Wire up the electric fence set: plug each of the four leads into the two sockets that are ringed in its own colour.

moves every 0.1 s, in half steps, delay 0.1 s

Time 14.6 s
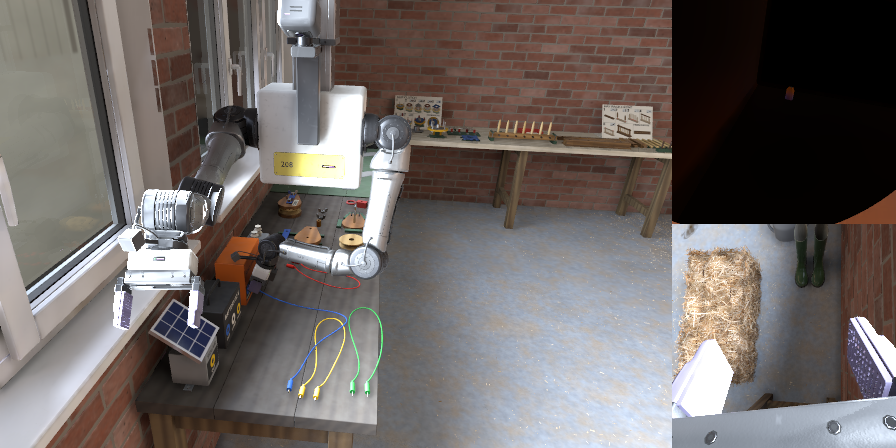C524 R435605387505571430400500493094e422598497 L436713581462593504509500600012e529665549

L494498499501500506500
L500498500
L504500499500500502500
hold
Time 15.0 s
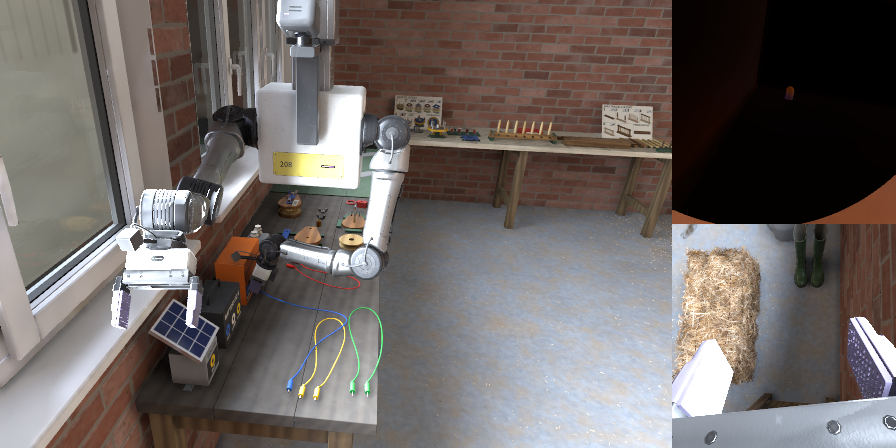C524 R434604388505571430400500493094e422598497 L436713581461592504509500600012e530665549

hold
L504500499500500500514
hold
hold
hold
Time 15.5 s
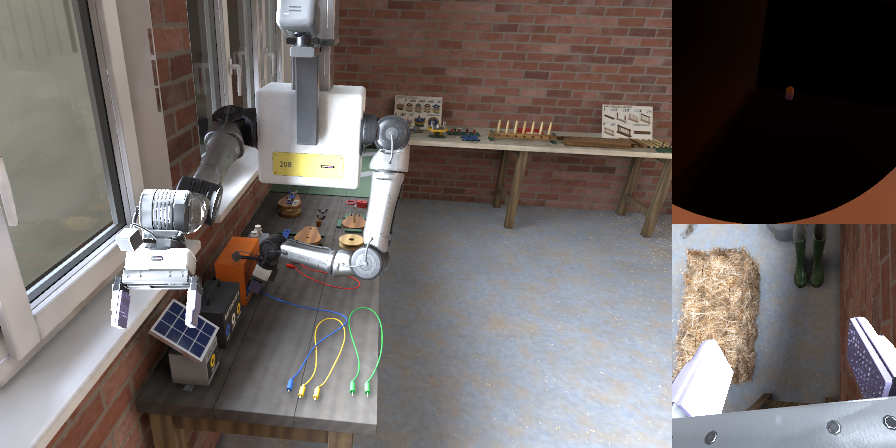C524 R434604388505571430400500493094e422598497 L436713581460592504509500600012e531665549

hold
hold
L504496499
L508492499
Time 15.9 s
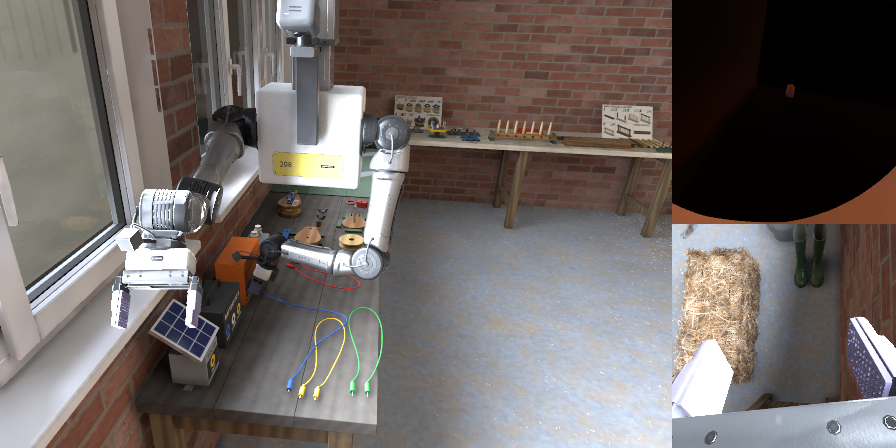C524 R434604388505571430400500493094e422598497 L437713581460592504509500600026e531665549

L517484493500498498500
L526474488498496498500
L534470470500488498500
L540474447500476498500
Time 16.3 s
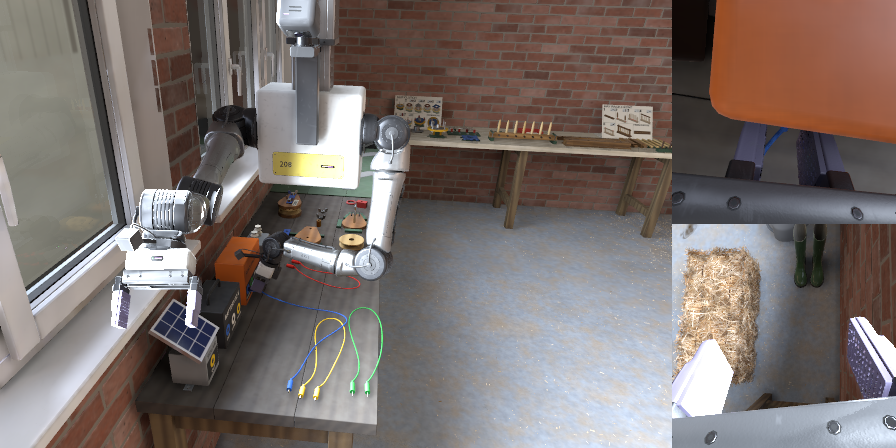C524 R434604388505571430400500493094e422598497 L440709580461592503508500600026e534665548

L542484422499464496500e548496482
L542494402499454494500e548494482
L542500388501448492500e544494485
L541502382503446491500e541494489
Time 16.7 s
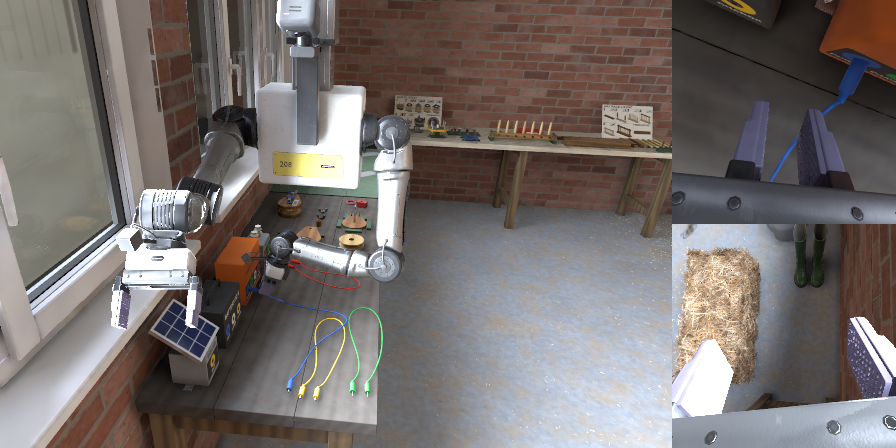C524 R434604388505571430400500493094e422598497 L448705565463593494485500599026e543664544

L542504384503444493500e535494490
L542504384503444493500e531494489
L542504384503444493500e522494488
L542502384503444493500e518494487
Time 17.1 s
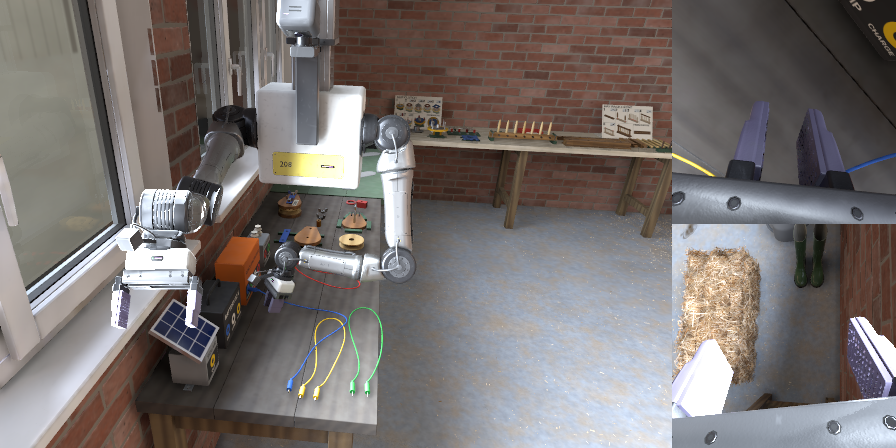C524 R434604388505571430400500493094e422598497 L457706541473595484448500585026e551663542

L542502386503444495500e512492486
L544502385505446495500
L544504385505446495500
L542502386505444495500
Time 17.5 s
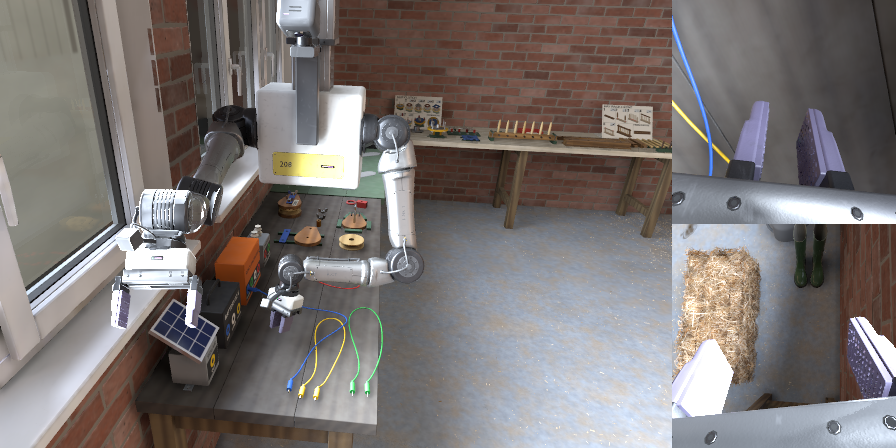C524 R434604388505571430400500493094e422598497 L466707517484596479419500559026e554661539

L537502394506448497500
L535502403506454497500
L528502424504464497500
L518500450502474500500e493492483
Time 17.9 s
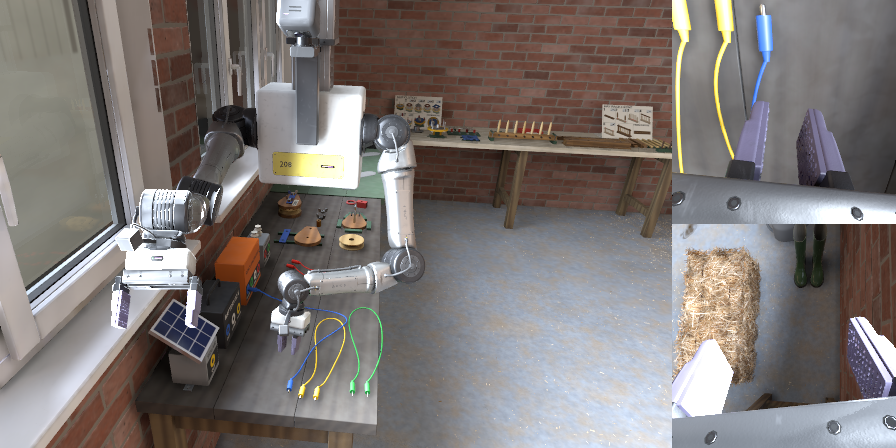C524 R434604387505571430400500493094e422598497 L474707495495598479403500525026e552660535

L508500474500486500500
L504500489
hold
L500500500500500500500
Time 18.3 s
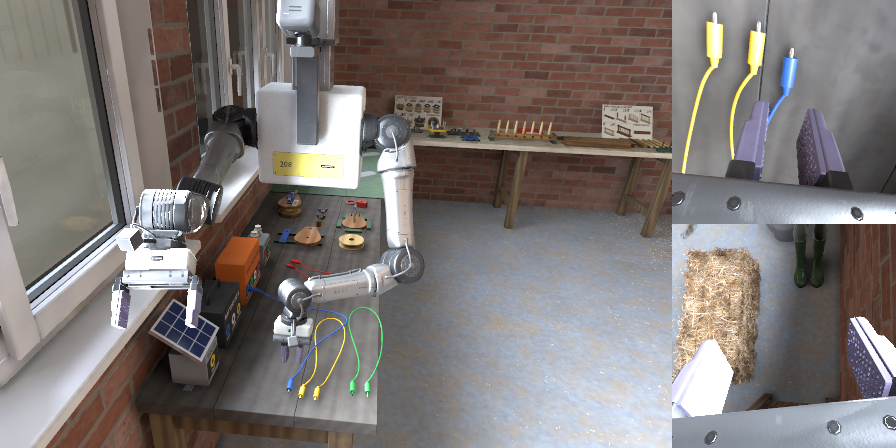C524 R434604387505571430400500493094e422598497 L477707488498598480401501513026e551658533

L500500500
L500504498498500500500
L497512496494498501500
L496526490488498502500
L495540485482496503500
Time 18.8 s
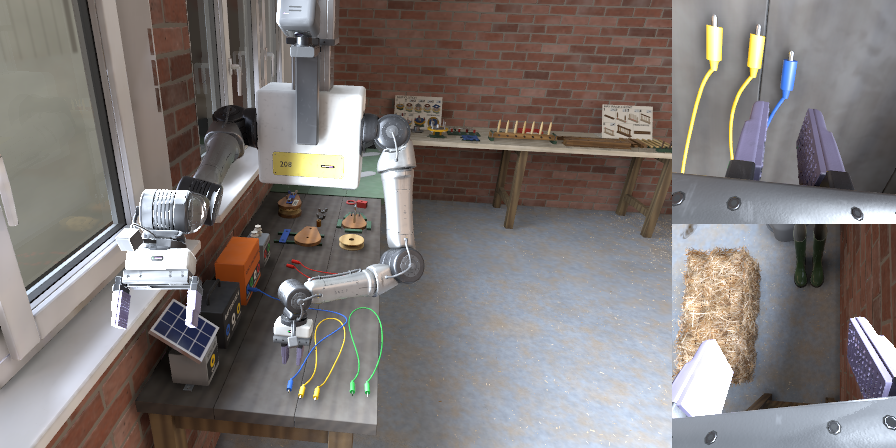C524 R434604387505571430400500493094e422598497 L476708487498597478401500512026e551659533

L495548483480496503500
L495552483480494503500
L498544486484496503500
L499534492490498502500
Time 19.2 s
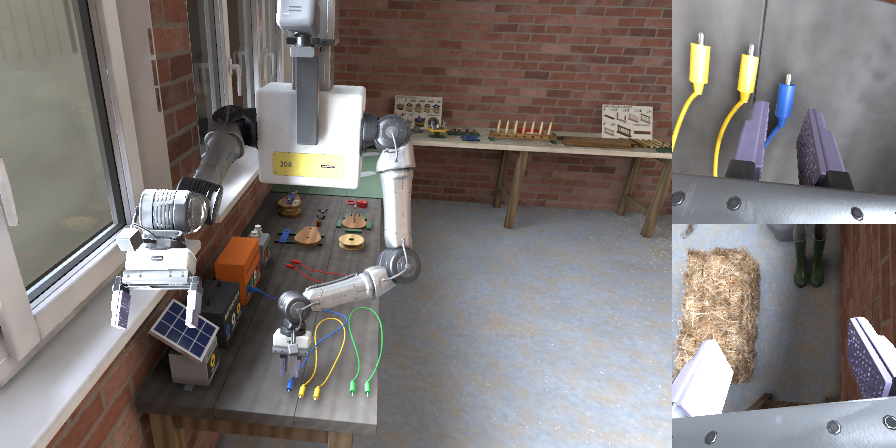C524 R434604388505571430400500493094e422598497 L475717484497594465400500509026e549660536

L499522496
L498514500
L500508500
hold
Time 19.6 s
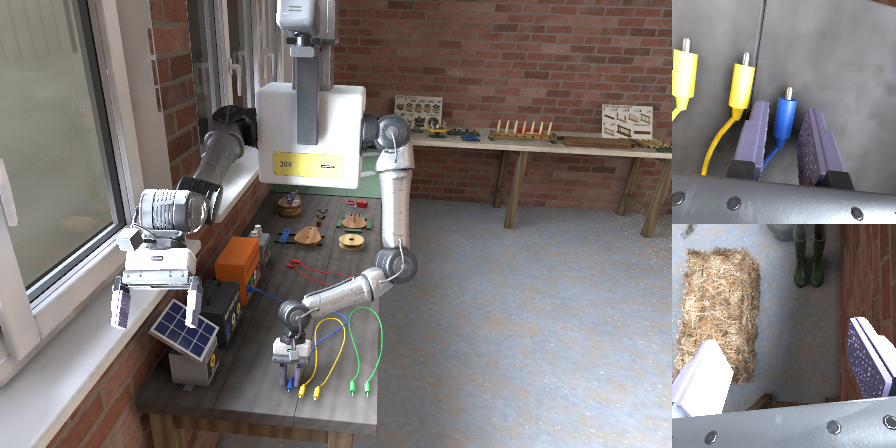C524 R434604387505571430400500493094e422598497 L475723483496592461400500508026e547661537

hold
L502502500500500500474
hold
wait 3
R500500500
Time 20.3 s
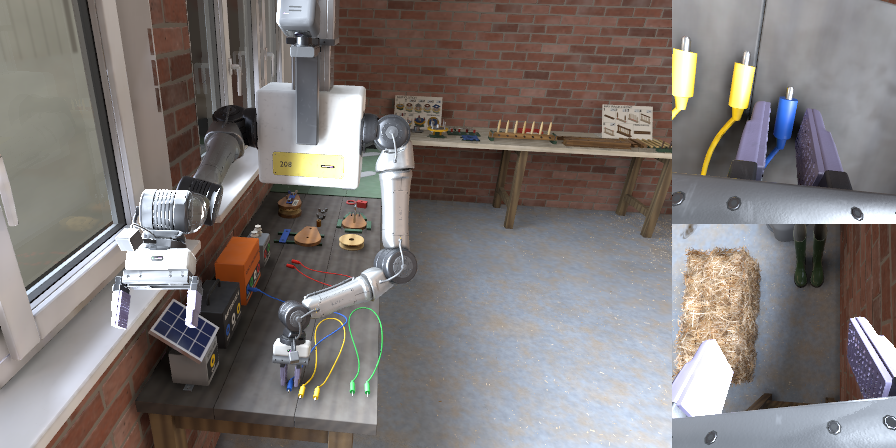C524 R434604387505571430400500493094e422598497 L476723483497592462400500508020e547661537

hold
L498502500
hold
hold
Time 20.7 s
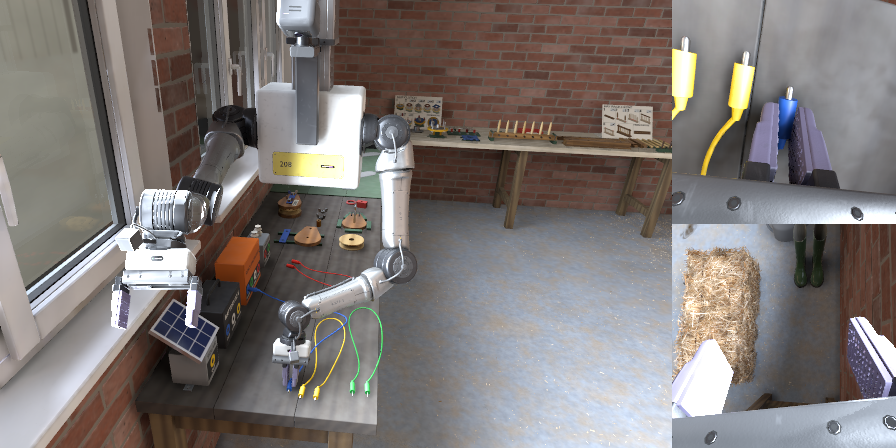C524 R434604387505571430400500493094e422598497 L475723483496592461400500508013e547661537

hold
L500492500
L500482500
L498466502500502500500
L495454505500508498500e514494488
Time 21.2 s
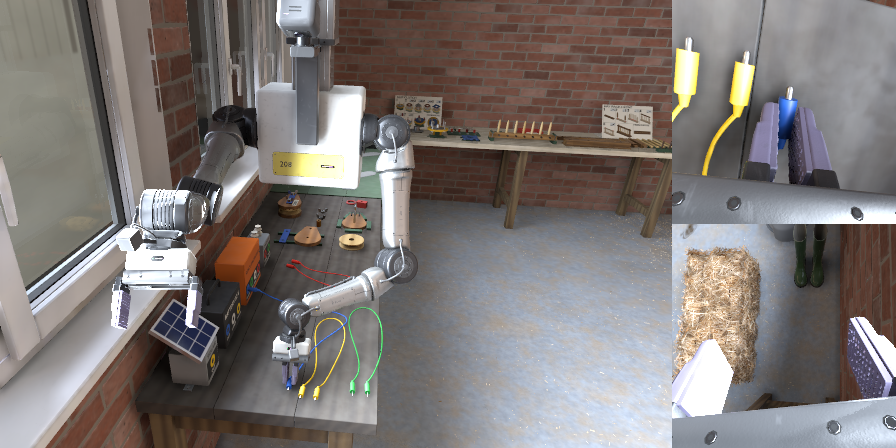C524 R434604388505571430400500493094e422598497 L475721483496592461400500508013e548661537

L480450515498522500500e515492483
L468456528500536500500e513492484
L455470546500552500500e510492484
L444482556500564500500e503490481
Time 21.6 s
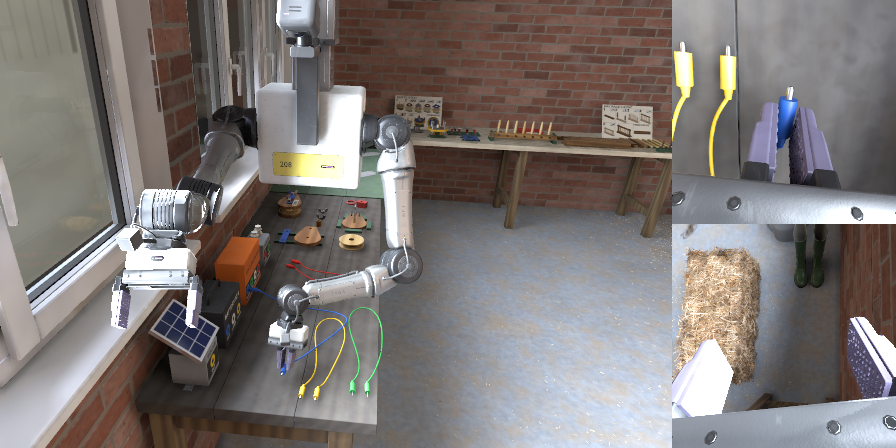C524 R434604387505571430400500493094e422598497 L471711487490592462404500527013e551660535

L437488563500570500500e496488478
L436490563500574500500
L436490565500576500500
L440492565502574500500
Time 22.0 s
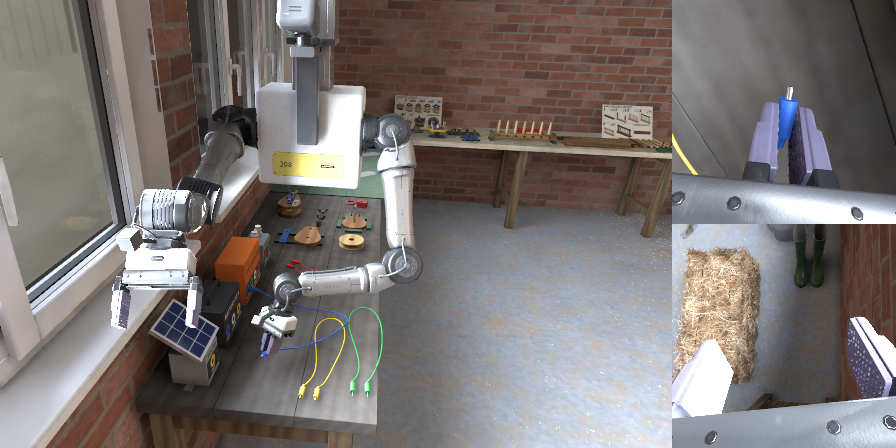C524 R434604387505571430400500493094e422598497 L458709500473592471429501570013e550657531

L445492560502566500500
L454494550500556502500
L465494536500542502500
L480496524500526500500
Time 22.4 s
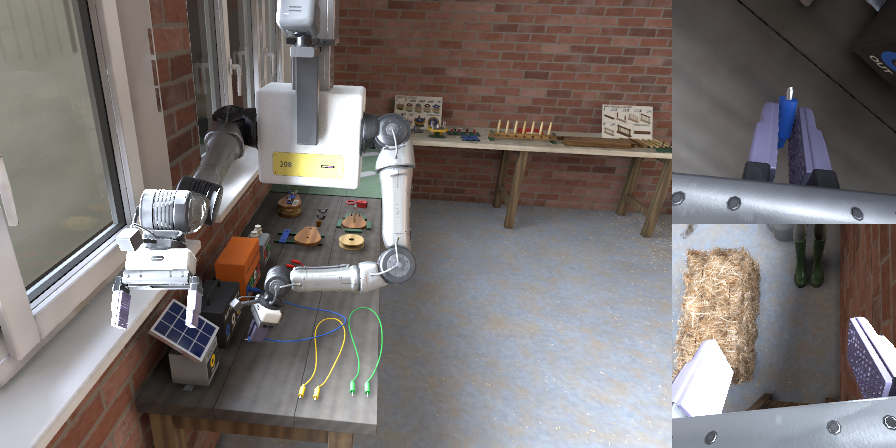C524 R434604387505571430400500493094e422598497 L447707512463592486466500594013e546655525

L489498510500512500500
hold
hold
hold
L495504509502508498500
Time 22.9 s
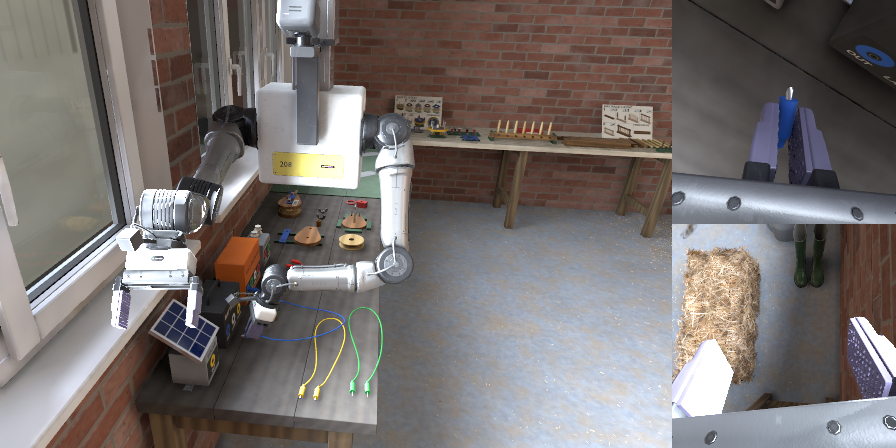C524 R434604387505571430400500493094e422598497 L445707514462592489474500597013e544654524

L491510520502518498500e488492488
L479516532501530496500
L474520541501540496500
L466520542501540496500
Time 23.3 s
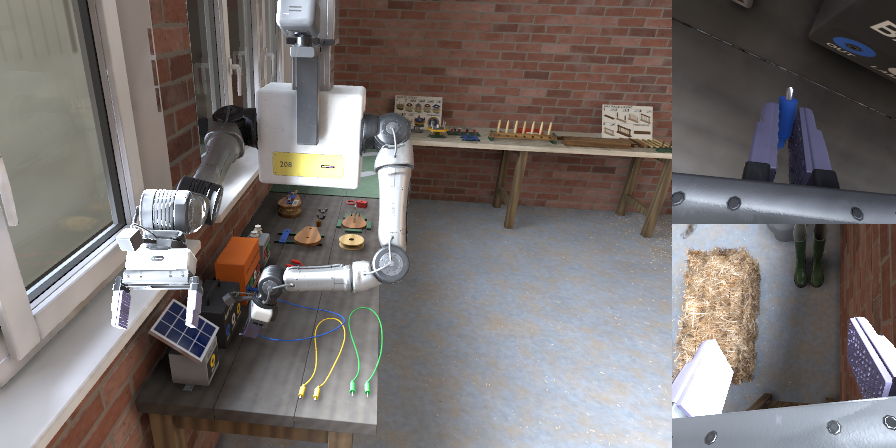C524 R434604387505571430400500493094e422598497 L443709518463593496489500599013e541652522

L466518538499534496500
L465510524500520498500
L468504513500510500500
L471500507
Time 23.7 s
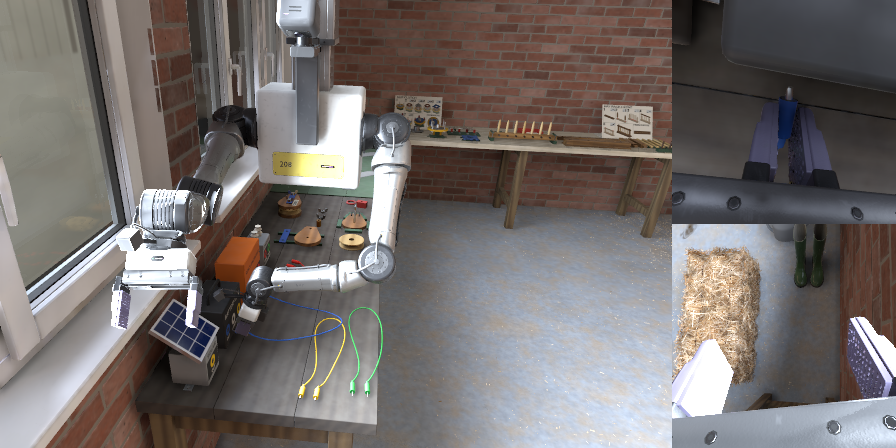C524 R434604388505571430400500493094e422598497 L435713525465594503510500600013e532651521

L472496505
L474496504500500502500
L474494504501500504500
L475494506
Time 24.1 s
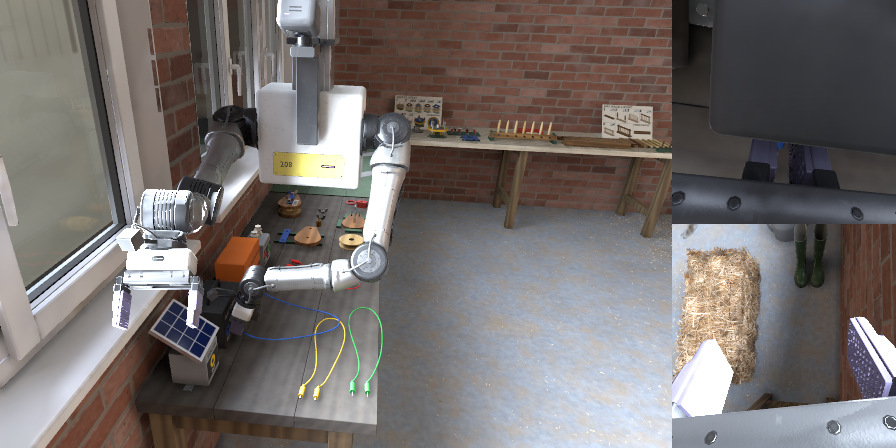C524 R435604387505571430400500493094e422598497 L431712526465594504510500599013e527651522

L475494506
hold
hold
hold
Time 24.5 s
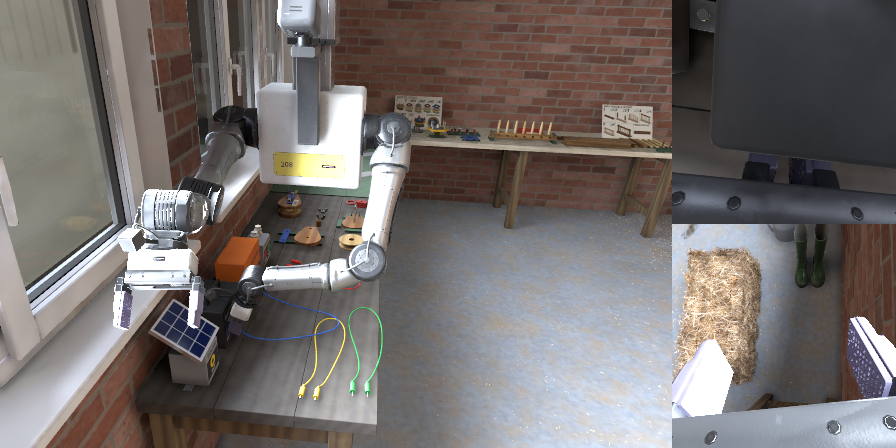C524 R435604387505571430400500493094e422598497 L431712526466594503510500599013e525651522

L488496504
L496498503
L500500500501500504500
L504502499
L504502499500500500500
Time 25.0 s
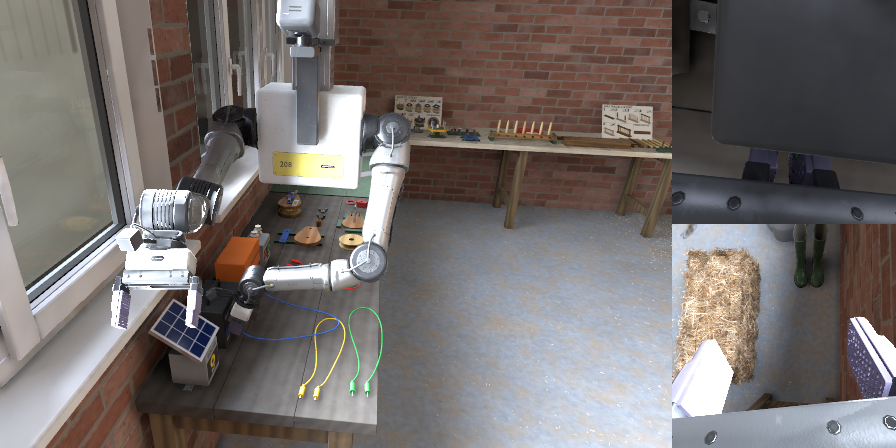C524 R434604387505571430400500493094e422598497 L431712526464593504510500599013e527651522

hold
hold
L504502499500500498513
hold
hold
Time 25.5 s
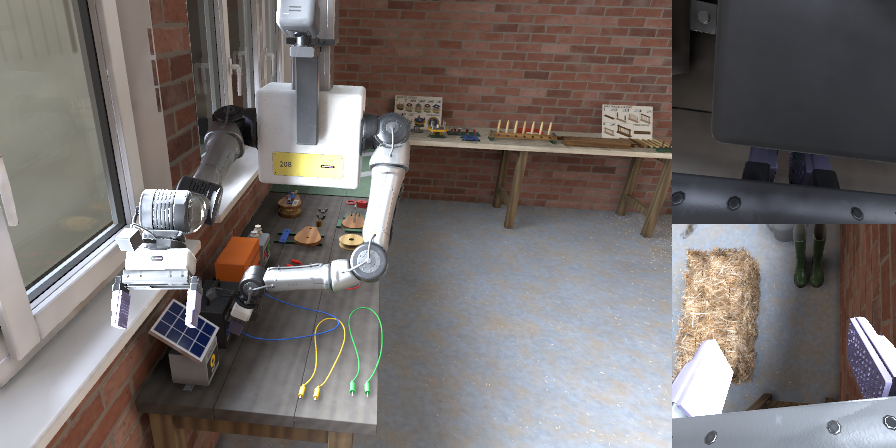C524 R434604387505571430400500493094e422598497 L431712525464593504511500599013e527651522

hold
hold
L500498500
L504496499
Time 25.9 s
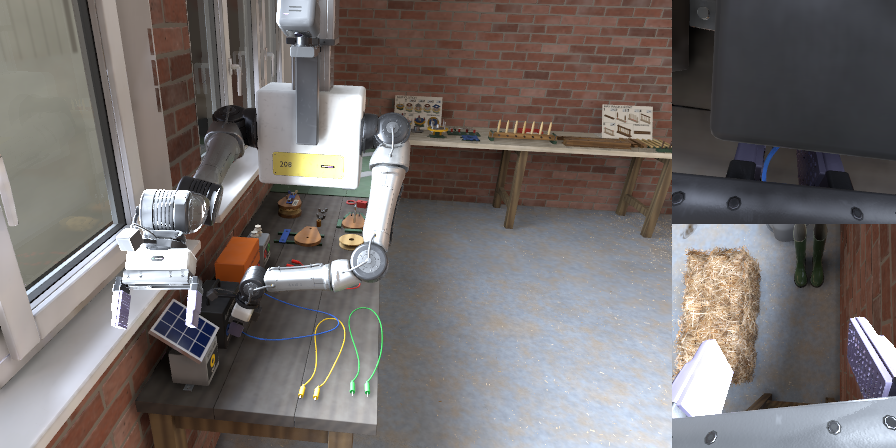C524 R434604387505571430400500493094e422598497 L431713525465593504510500599026e527651522

L510490500
L519482495500496500500
L531472489500492500500
L547472478502480498500
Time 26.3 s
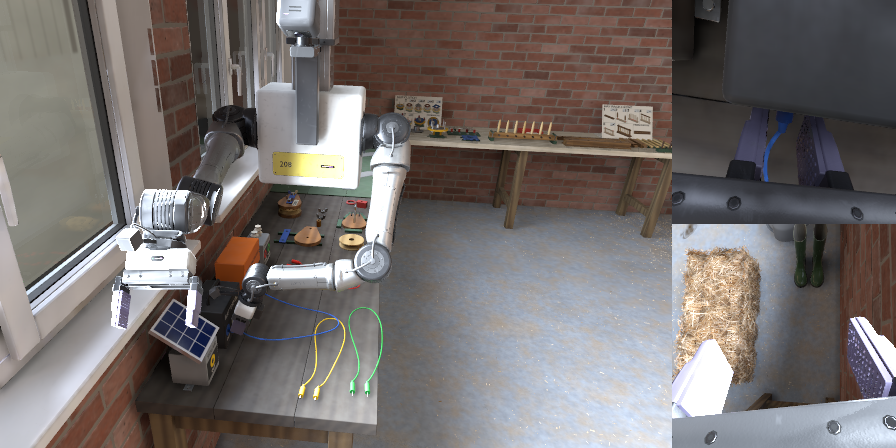C524 R434604388505571430400500493094e422598497 L434710525464593503509500600026e530651521

L559476464501466496500
L569486450501450494500e563504500
L573494439501438494500e560506506
L578502432501430494500
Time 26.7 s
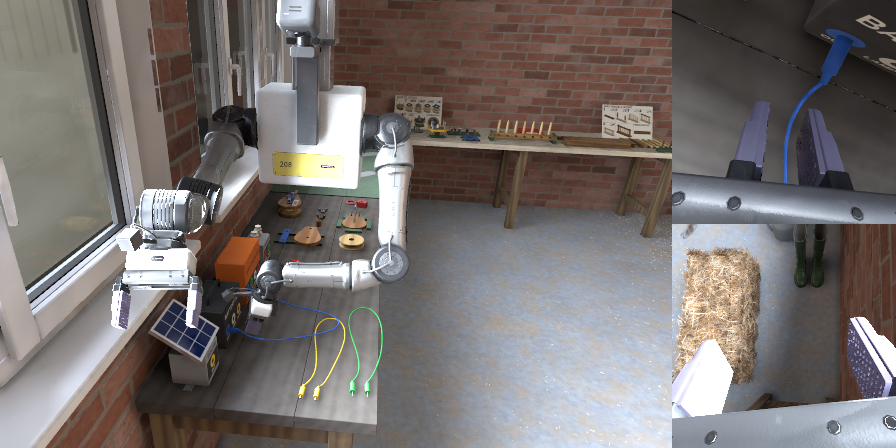C524 R434605388505571430400500493094e422598497 L446705517468594494481499598026e541651520

L578504430503428493500
L578506432505426493500
L578504430505426493500
L580506432505428493500
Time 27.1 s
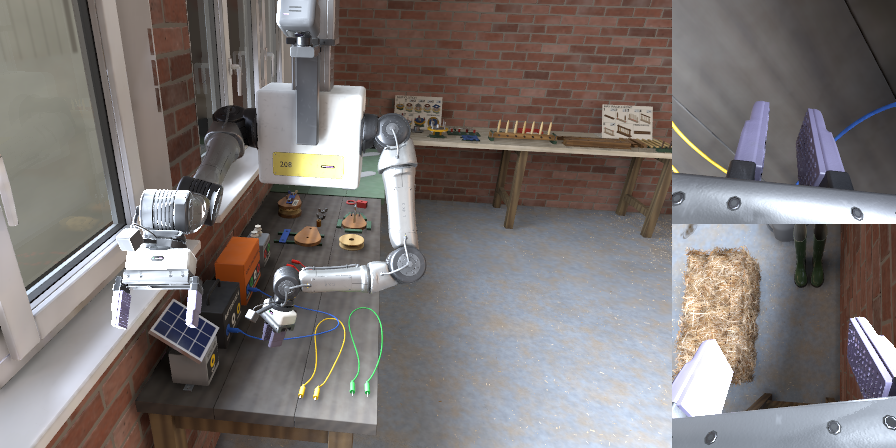C524 R434604387505571430400500493094e422598497 L463706502478596483435499576026e552653524

L580504432505428495500e530502511
L575504437505432495500e525500506
L565502443506438497500e517500505
L552504457506452497500
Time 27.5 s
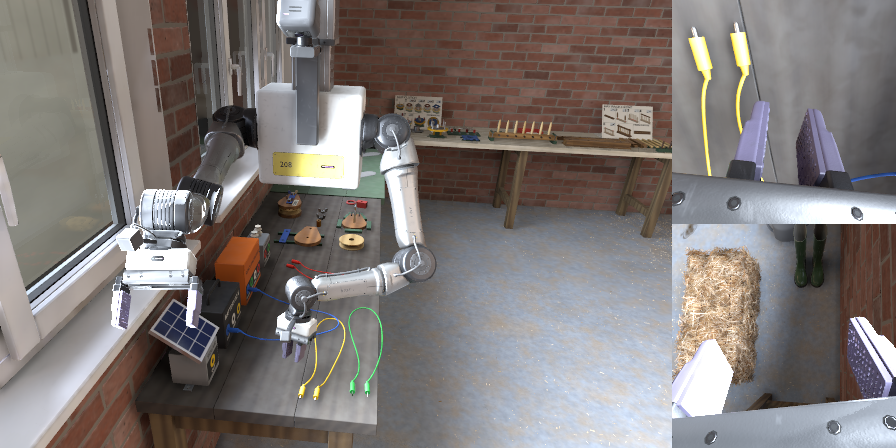C524 R434604387505571430400500493094e422598497 L478707489492597479407500535026e558654527

L536502472504466499500
L518500485502482500500
L507500493500492500500
hold
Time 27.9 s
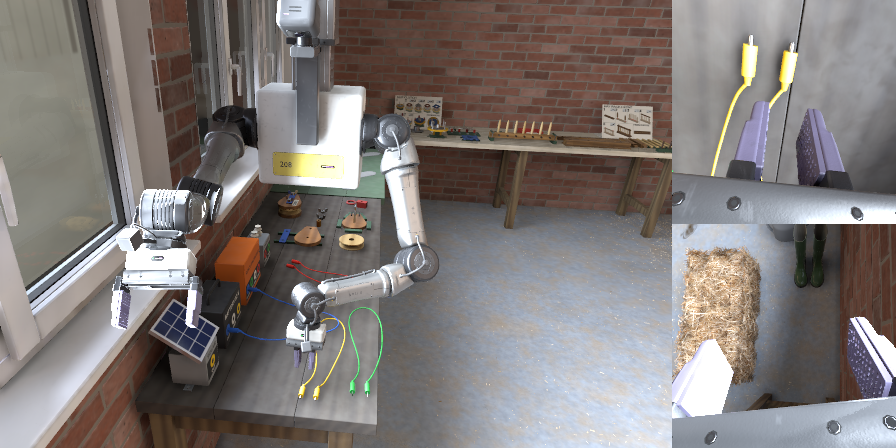C524 R434604387505571430400500493094e422598497 L485707484496598481401499515026e560654528

hold
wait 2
L497508496496500501500
L497518492492500499500
L495532485484500501500
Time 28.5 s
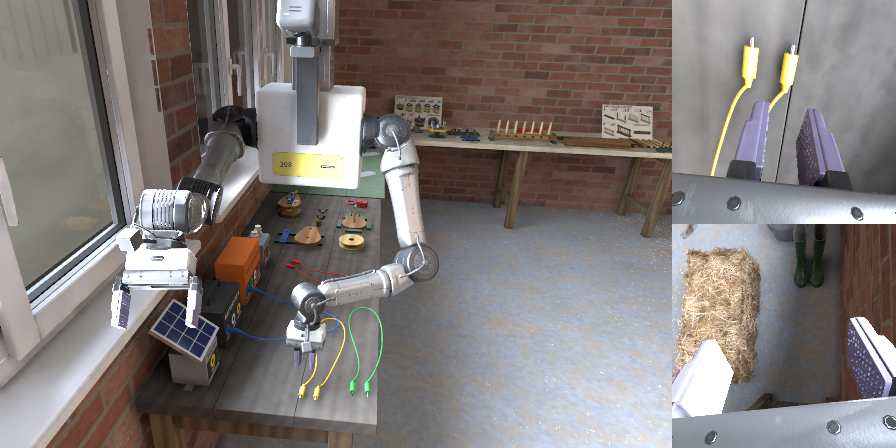C524 R434604387505571430400500493094e422598497 L485708483496598479401499514026e560654528

L494544479478500504500
L494550479478500504500
L495550483482500503500
L496540488488500502500
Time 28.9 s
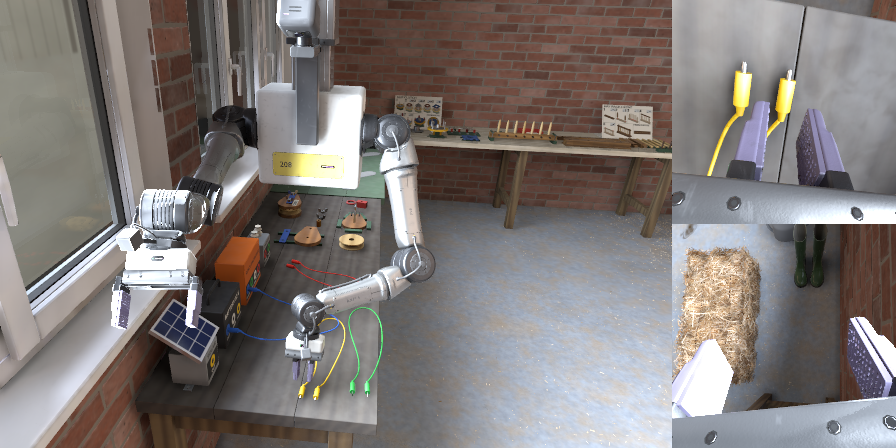C524 R434604387505571430400500493094e422598497 L484716479495594467401500514026e558656530

L499530494492500501500
L500518498
L500510498
L500504498
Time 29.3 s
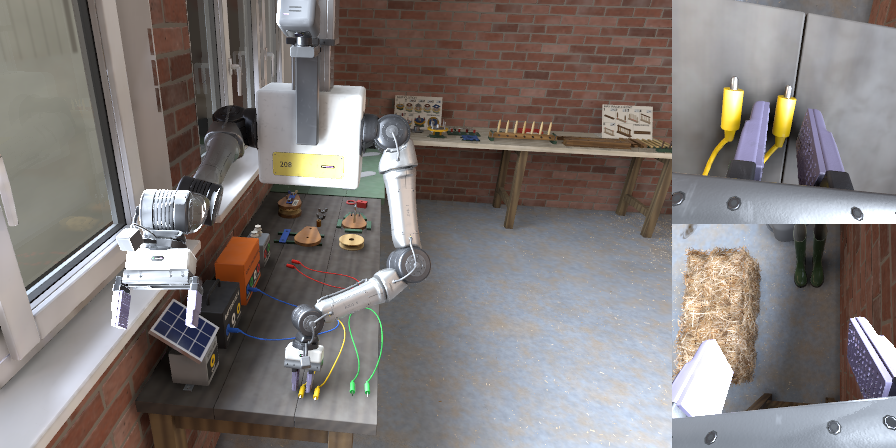C524 R434604388505571430400500493094e422598497 L483723478494592461401500514026e556658532

hold
L500502498500500500474
hold
hold
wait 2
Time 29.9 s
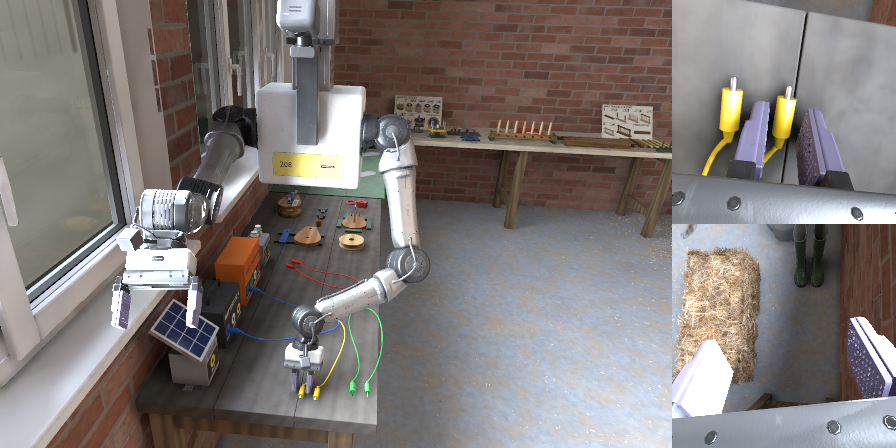C524 R434605388505571430400500493094e422598497 L483723478495592461401500514022e555658532

hold
L500502500
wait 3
L500494500
L500482500e509494490
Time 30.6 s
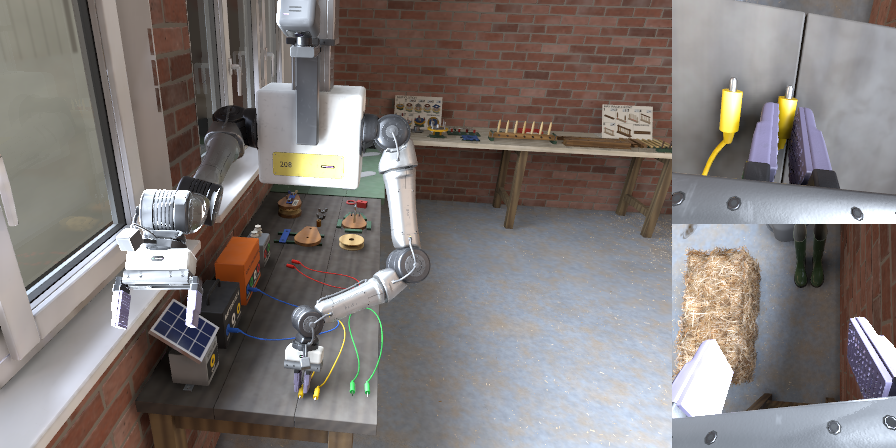C524 R434604387505571430400500493094e422598497 L483723478494592461401500514013e555658532

L498466500500502500500
L494454501500508500500
L476452504500520500500
L459456507500532500500
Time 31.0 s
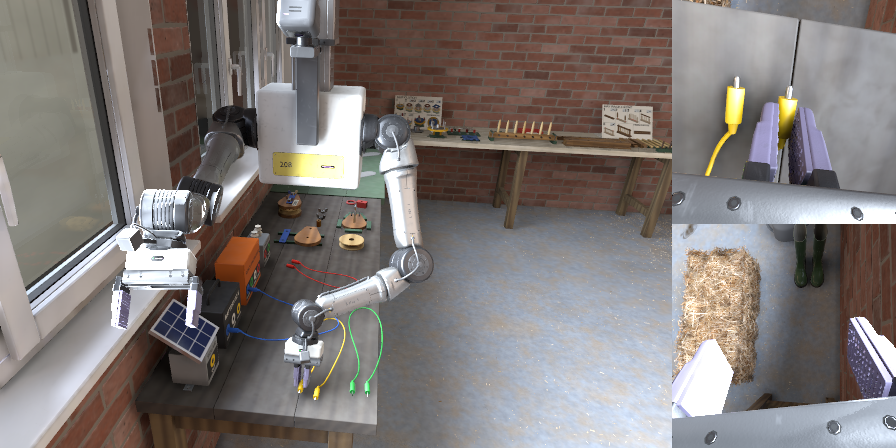C524 R434604387505571430400500493094e422598497 L483717478494592461401500516013e558656530

L439468510500548500500
L425480514500562500500
L416488518500570500500
L412490519500572500500e458472454
